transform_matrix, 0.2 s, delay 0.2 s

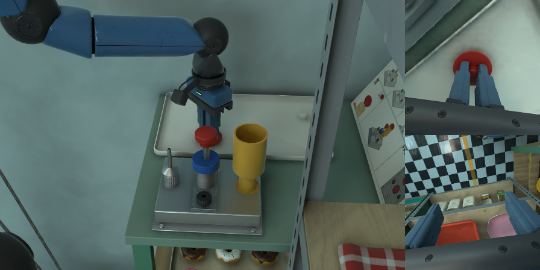R 341 -310 161, 0 0 -100, 0 100 0, 94. L 452 337 30, 0 0 -100, -69 73 0, 14. Base. Camera 518 -504 682, -7 78 -62, 100 9 -1
right matrix: -1.000 0.000 0.000 0.341 0.000 1.000 0.000 -0.310 0.000 0.000 -1.000 0.161; gripper: 0.094
left matrix: -0.726 -0.688 -0.001 0.452 -0.688 0.726 -0.001 0.337 0.002 0.000 -1.000 0.030; gripper: 0.014
base: 0.000 0.000 0.000

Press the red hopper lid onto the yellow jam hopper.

left matrix: -0.726 -0.688 -0.001 0.453 -0.688 0.726 -0.001 0.336 0.001 0.000 -1.000 0.094; gripper: 0.000
